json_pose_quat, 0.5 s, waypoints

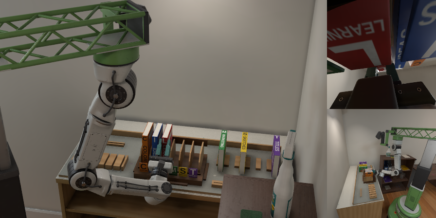R 606 225 170, 52 67 53, -79 61 0, 24. Base. Camera -151 -1291 1260, 39 79 -48, 89 -45 0
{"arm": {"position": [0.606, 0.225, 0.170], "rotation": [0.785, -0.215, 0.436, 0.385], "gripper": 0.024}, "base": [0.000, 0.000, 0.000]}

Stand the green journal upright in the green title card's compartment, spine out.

{"arm": {"position": [0.605, 0.225, 0.168], "gripper": 0.035}}
